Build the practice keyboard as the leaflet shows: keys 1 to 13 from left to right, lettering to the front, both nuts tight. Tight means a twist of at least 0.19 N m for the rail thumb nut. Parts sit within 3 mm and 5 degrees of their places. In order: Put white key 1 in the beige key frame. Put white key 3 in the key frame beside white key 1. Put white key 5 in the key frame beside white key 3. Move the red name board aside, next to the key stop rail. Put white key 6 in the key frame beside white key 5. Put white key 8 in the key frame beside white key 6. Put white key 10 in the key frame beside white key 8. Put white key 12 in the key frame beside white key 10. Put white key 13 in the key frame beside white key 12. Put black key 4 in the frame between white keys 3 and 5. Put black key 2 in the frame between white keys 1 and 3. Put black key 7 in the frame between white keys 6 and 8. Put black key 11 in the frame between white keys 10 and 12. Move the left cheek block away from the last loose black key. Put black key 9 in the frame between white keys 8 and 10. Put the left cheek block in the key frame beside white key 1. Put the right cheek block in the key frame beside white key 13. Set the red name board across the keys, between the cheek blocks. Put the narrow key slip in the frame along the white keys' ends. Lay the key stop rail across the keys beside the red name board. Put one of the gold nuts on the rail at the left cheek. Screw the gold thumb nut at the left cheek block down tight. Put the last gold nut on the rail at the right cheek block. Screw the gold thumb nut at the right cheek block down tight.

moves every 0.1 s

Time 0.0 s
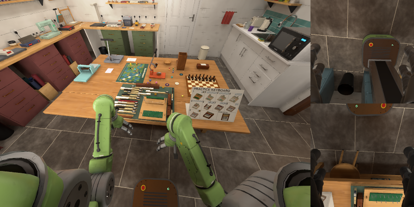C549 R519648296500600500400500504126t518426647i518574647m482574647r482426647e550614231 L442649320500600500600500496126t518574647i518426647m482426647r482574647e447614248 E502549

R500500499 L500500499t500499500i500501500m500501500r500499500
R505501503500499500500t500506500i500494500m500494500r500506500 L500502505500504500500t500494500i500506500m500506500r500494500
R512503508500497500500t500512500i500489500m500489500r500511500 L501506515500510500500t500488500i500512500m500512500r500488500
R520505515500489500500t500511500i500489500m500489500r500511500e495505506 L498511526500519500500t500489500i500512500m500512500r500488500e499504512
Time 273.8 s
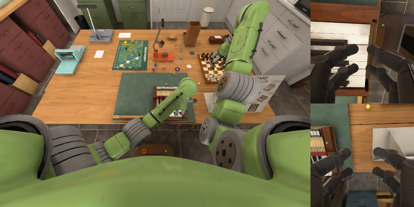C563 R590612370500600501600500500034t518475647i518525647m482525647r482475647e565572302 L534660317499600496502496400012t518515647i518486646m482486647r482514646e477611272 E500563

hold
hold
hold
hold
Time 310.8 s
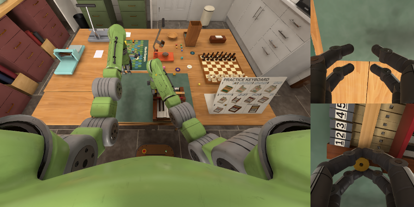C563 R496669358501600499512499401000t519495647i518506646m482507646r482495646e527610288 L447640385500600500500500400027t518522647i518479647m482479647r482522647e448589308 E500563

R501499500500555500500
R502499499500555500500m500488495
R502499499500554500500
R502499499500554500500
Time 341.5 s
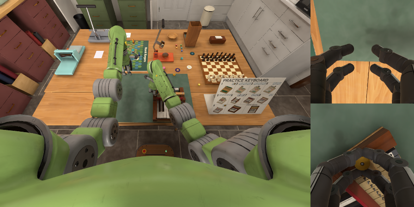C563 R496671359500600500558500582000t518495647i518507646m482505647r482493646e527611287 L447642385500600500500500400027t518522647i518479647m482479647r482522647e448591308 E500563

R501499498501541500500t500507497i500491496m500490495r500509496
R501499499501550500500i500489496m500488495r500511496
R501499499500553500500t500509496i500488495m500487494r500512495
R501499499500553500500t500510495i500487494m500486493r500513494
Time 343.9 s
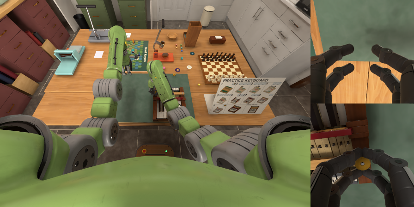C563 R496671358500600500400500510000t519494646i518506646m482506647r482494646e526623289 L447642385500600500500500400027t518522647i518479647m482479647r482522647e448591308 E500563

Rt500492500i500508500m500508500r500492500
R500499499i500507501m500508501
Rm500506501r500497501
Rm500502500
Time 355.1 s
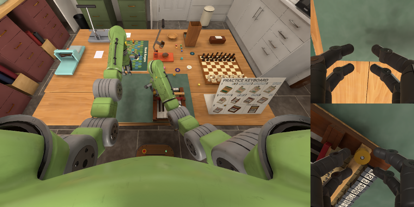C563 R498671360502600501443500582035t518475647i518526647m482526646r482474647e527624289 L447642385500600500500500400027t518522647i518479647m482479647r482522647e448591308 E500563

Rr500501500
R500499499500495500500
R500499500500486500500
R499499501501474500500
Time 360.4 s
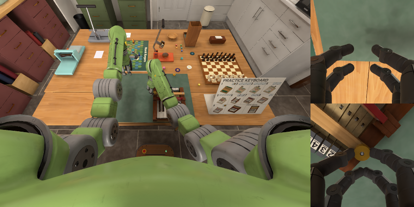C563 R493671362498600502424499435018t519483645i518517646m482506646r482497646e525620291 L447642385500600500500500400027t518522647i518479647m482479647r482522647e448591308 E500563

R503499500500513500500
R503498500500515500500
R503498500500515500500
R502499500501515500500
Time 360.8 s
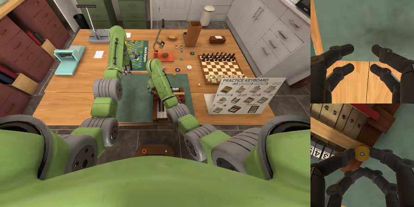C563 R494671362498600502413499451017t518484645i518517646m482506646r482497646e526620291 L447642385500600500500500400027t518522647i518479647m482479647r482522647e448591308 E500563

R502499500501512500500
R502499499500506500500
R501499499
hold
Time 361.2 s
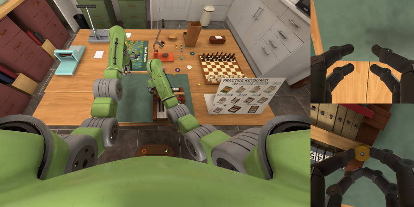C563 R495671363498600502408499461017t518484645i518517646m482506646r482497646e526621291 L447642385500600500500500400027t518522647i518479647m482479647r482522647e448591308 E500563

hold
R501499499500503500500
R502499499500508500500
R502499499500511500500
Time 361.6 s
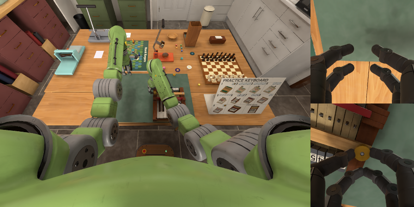C563 R495671363498600502406499467018t518484645i518517646m482506646r482497646e526621291 L447642385500600500500500400027t518522647i518479647m482479647r482522647e448591308 E500563

R502499499500512500500
R502499499500510500500
hold
R501499499
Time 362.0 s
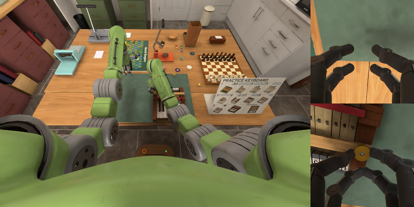C563 R495671363499600502403499476018t517483645i518517646m482506646r482497646e526621291 L447642385500600500500500400027t518522647i518479647m482479647r482522647e448591308 E500563

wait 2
R501499499500503500500
R502499499500508500500
R502499499500511500500
R502499499500511500500
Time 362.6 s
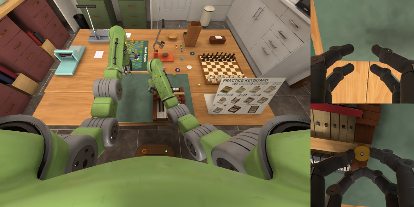C563 R495671363499600502402499482018t517483646i518517646m482506646r482497646e526621291 L447642385500600500500500400027t518522647i518479647m482479647r482522647e448591308 E500563

R502499499500509500500i499468483
Ri499468483
Rt502521490i498468483
Ri498468483
Ri498468483
Rt501511496i499483494m500482492r500518491
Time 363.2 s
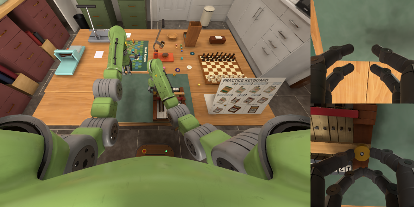C563 R496671363499600502400500491018t517483646i518517646m482506646r482497646e526621291 L447642385500600500500500400027t518522647i518479647m482479647r482522647e448591308 E500563

Rt499500500i500499500m500499500r500501500
Rt500499500i500501500m500501500r500499500
Rt500499500i500501500m500501500r500499500
Rt501498499i500501499m500501499r500499499
Ri500502499m500502499r500498499
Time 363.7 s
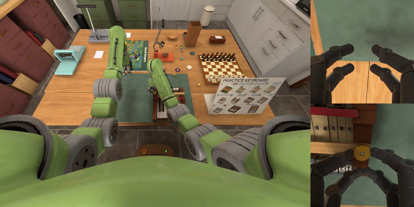C563 R496671363499600502400500492023t517481646i518520647m482509647r482494647e526621291 L447642385500600500500500400027t518522647i518479647m482479647r482522647e448591308 E500563

Rt501491500i500508500m500512500r500488500
Ri500509500m500515500r500483500
Rt501495501i500506500r500484500
Rt501500501i500501500
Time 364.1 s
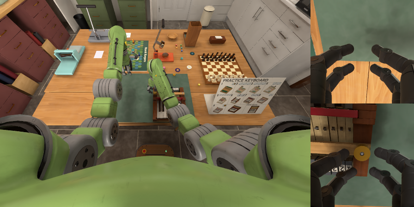C563 R496671363499600502400500492039t518472646i518528646m482521646r482480647e526621291 L447642385500600500500500400027t518522647i518479647m482479647r482522647e448591308 E500563

Rt500503500i500497500
Rt500503500
R501499499
hold
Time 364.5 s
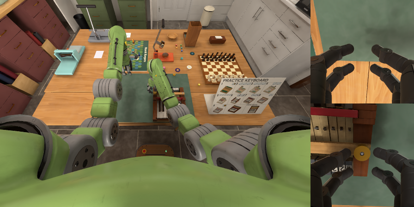C563 R496671363499600502400500492033t518475646i518525646m482524646r482476646e526621291 L447642385500600500500500400027t518522647i518479647m482479647r482522647e448591308 E500563

hold
R501492499 L500489498
R500486499 L500478497
R500484499 L500469495
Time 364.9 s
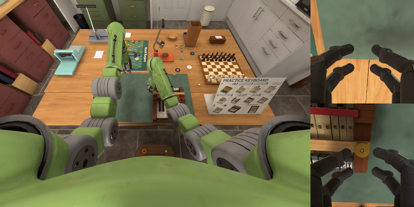C564 R496667363499600503400499492033t518476646i518525646m482524646r482476646e526620291 L447636384500600500500500400027t518522647i518479647m482479647r482522647e448588308 E500563

R501486498 L500467493
R501491498 L500471493
L501479494
L501489496
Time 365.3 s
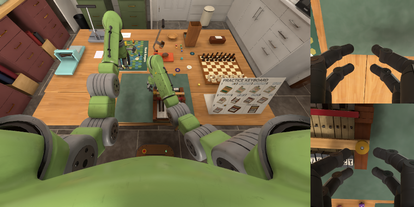C563 R496664363499600503400500492033t518476646i518525646m482524646r482476646e526619292 L447626383500600500500500400027t518522647i518479647m482479647r482522647e448582307 E500563

hold
hold
hold
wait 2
L502499498
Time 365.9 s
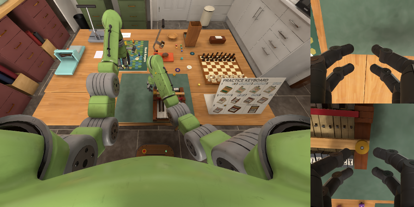C563 R496664363499600502400500492033t518476646i518525646m482524646r482476646e526619292 L447626382500600500500500400027t518522647i518479647m482479647r482522647e448581307 E500563

L503499498
hold
hold
hold
B502501500
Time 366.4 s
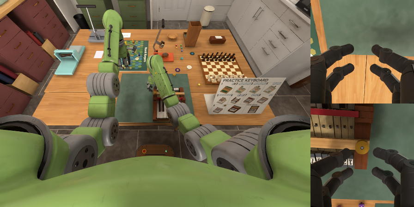C563 R496664363499600502400500492033t518476646i518525646m482524646r482476646e526619292 L448626382500600500500500400027t518522647i518479647m482479647r482522647e448581307 E500563

B507507500
B517517499
B527527499
B535534499
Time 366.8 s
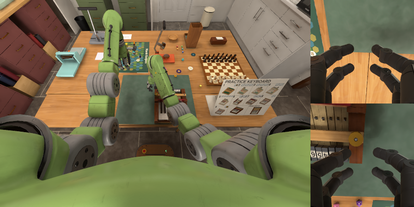C563 R495664365499600503400499492033t518476646i518525646m482524646r482476646e523619295 L447625384499600500500500400027t518522647i518479647m482479647r482522647e445581310 E500563

B541540499
B545544499
B546545499
B544543499
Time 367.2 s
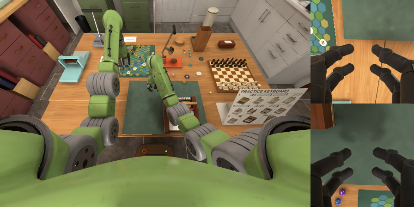C564 R496665363499600502400500492033t518476646i518525646m482524646r482476646e526619291 L448626382500600500500500400027t518522647i518479647m482479647r482522647e448581306 E500563

B540539499
B533532499
L503498497 B525524499
B516515500
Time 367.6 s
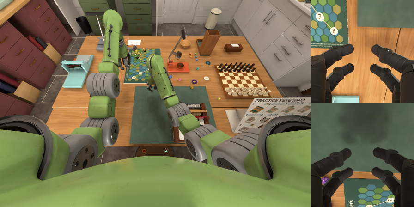C564 R497665362500600502400500492033t518476646i518525646m482524646r482476646e527619290 L449626382500600500500500400027t518522647i518479647m482479647r482522647e450581305 E500563

hold
hold
hold
hold
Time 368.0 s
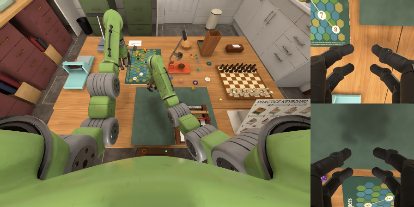C563 R496664363499600503400499492033t518476646i518525646m482524646r482476646e526619292 L448625382500600500500500400027t518522647i518479647m482479647r482522647e448581307 E500563

hold
hold
hold
hold
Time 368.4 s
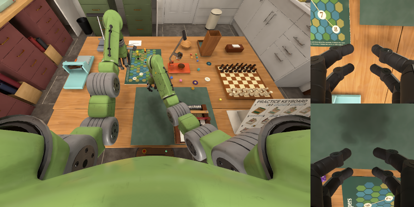C564 R496664363499600502400500492033t518476646i518525646m482524646r482476646e526619292 L448626382500600500500500400027t518522647i518479647m482479647r482522647e448581307 E500563

hold
hold
R506490499
R511484502
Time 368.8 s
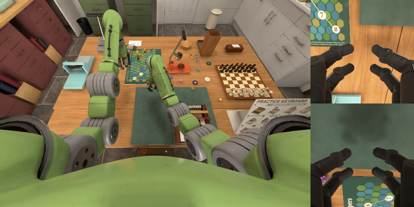C563 R496663363499600503400500492033t518476646i518525646m482524646r482476646e526619292 L448625382500600500500500400027t518522647i518479647m482479647r482522647e448581307 E500563

R521487505500497500500
R531497506499493500500
R543504507499491500500
R551507509500490500500t500502500i500498500m500498500r500502500
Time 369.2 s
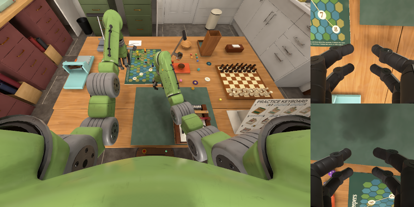C563 R509661366499600502401499484033t518476646i518525646m482524646r482476646e531618293 L448626382500600500500500400027t518522647i518479647m482479647r482522647e448581307 E500563

R554509510500490499500t500504500i500496500m500496500r500505500
R555510510500490499500t500504500m500496500
R554509511500491499500t500504500i500496500m500496500r500505500
R554509511500491499500t500504500i500496500m500496500r500504500
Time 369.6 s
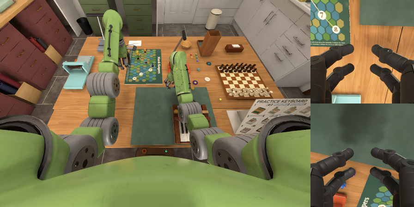C563 R531665371499600501405499470025t518480646i518521646m482520646r482480646e540619295 L448626382500600500500500400027t518522647i518479647m482479647r482522647e448581307 E500563

R554509511500490499500
R554509510500490499500t500501500i500499500
R554509510500490499500t500505498i500492498m500491497r500509497
R553508510500490499500t501500500i500500501m500499500r500501500
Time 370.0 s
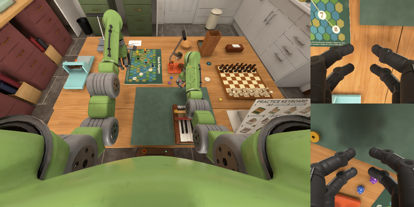C563 R554669376499600500410499456018t518483646i518518646m482516646r482484646e550616299 L448626382500600500500500400027t518522647i518479647m482479647r482522647e448581307 E500563

R553508510500491500500t500504499i500495498m500494498r500506498
R549508509501491500500t500498501i500502501m500504501r500496501
R540507507501492499500i500501501m500503501r500496501
R529506505501493499500
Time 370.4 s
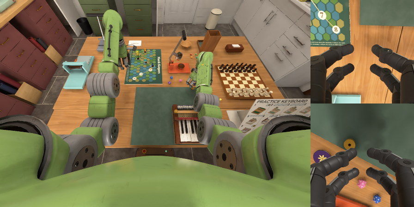C564 R574673380499600500417499445016t518484646i518516646m482515645r482485646e559611304 L448626382500600500500500400027t518522647i518479647m482479647r482522647e447581307 E500563

R519507503m500502501
R512509501
R505506500
hold
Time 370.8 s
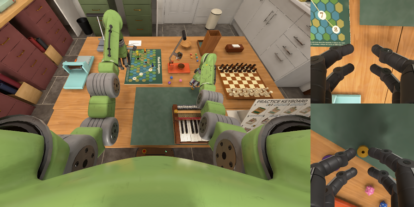C564 R580677381499600500419499442018t518483646i518517647m482517646r482483646e562610306 L448626382500600500500500400027t518522647i518479647m482479647r482522647e447581307 E500563

hold
R499499498
hold
hold
R499499499
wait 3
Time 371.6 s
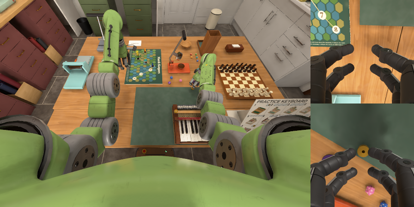C564 R580677381500600500419500442018t518483646i518517647m482517646r482483646e562610306 L448626382500600500500500400027t518522647i518479647m482479647r482522647e447581307 E500563

R499505497
R499512495
R499515495
R500513497
